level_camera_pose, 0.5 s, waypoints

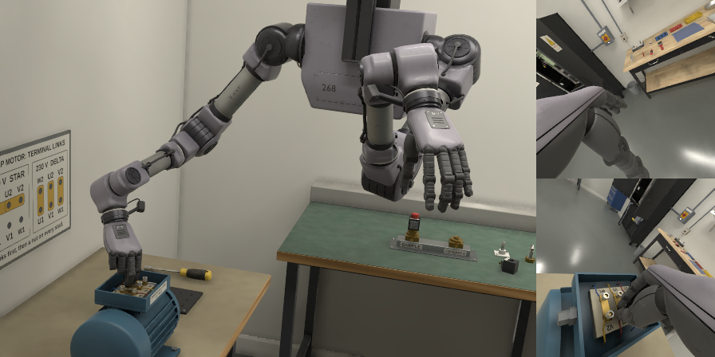R -287 670 1495, 0 100 0, 54 0 -84, 1, tips 16 40 125, 21 55 125, 5 57 126, -11 41 61, -27 38 56. L 271 284 1053, 0 100 0, -24 0 97, 96, tips 15 12 123, 26 -105 124, 5 -106 125, -16 -106 122, -40 -102 103. Base. Camera 883, 2 26 97, 100 -7 0
R428668624500600500554500416001t500500500i500500500m500500500r500500500l500500500 L568571513500600500476500597096t500500500i500500500m500500500r500500500l500500500 B500500500

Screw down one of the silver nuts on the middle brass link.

R429668623500600500468500405000t500520492i499493497m500487494r500501495l500501496
